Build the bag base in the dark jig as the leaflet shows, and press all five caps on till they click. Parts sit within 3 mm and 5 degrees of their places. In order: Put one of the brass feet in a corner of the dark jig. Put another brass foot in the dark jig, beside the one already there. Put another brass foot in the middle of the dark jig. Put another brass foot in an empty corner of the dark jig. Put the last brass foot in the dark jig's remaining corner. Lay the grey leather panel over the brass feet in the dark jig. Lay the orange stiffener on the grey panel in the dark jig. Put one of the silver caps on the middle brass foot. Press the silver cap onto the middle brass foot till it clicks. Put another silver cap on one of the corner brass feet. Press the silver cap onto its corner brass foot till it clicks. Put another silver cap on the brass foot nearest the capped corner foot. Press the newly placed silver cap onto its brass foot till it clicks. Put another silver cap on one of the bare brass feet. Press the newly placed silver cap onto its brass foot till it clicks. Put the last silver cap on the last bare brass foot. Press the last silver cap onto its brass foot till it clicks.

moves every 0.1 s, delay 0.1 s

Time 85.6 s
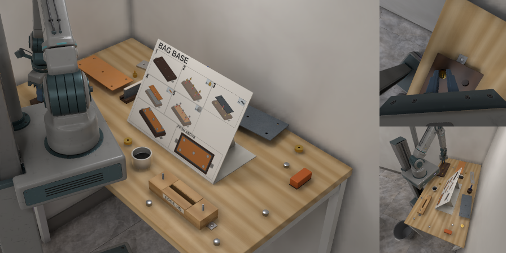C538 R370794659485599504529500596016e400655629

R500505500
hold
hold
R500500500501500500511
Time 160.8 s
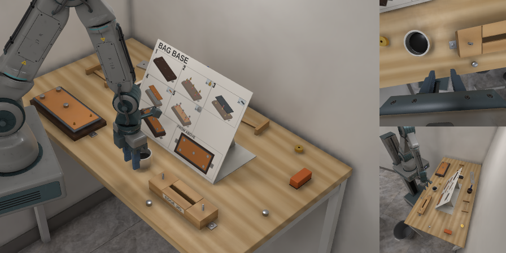C538 R459783559499600500560501420035e432642558

R524517459499501499500
R519520465
R512523477
R507525487500500500500
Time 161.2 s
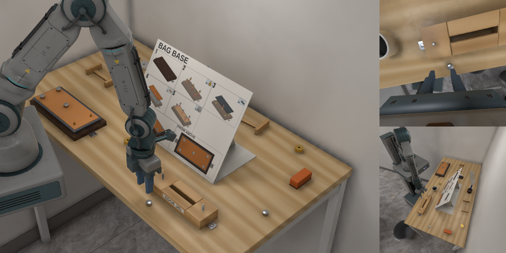C538 R469790542500600500558500419035e442648546

R503523495
R501519498
R500511500
hold
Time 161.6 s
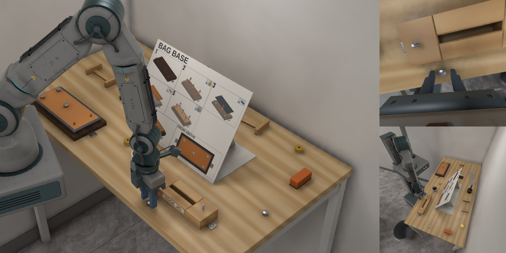C538 R471800539500600500558500419035e450656542

hold
hold
hold
R500500500500500500465
hold
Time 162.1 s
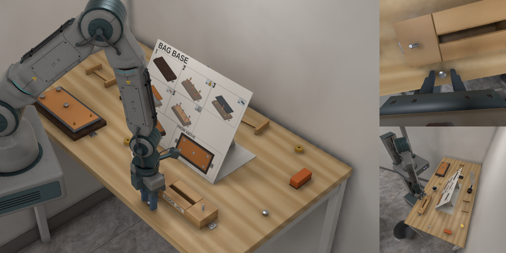C538 R471801539500600500558500419035e451657542

hold
hold
R500498500
R498489502
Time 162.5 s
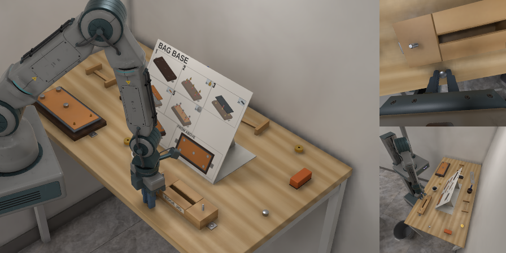C538 R471801539500600500558500419016e451657542

R496479505500501500500
R490474513500502500500
R483476522500502500500e476478523
R476479532500503500500
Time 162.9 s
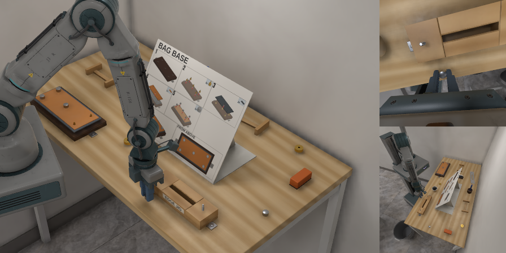C538 R469794541500600500557500418016e445651545

R470481540500505500500
R468485544500506500500
R468488547500506500500
R470492548500506501500
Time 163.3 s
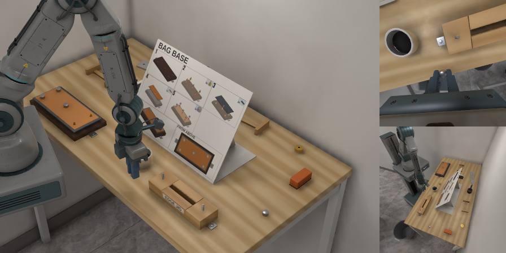C538 R458786557501600500552500415016e434643558

R471494550500506501500
R472497550501506500500
R472499550501506500500
R469501549500507500500
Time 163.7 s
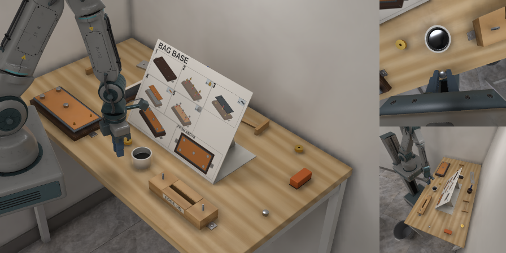C538 R445783577500600500544500410016e422640573

R467501548500507500500
R464502546501507500500
R463502543501507500500
R462503542501507500500
